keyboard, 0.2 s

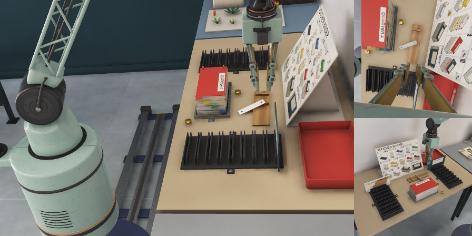R 180 779 1304, -1 100 2, 99 1 -13, 24. Camera 942, -8 56 83, 99 13 0

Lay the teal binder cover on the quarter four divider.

> d17 f8 s45
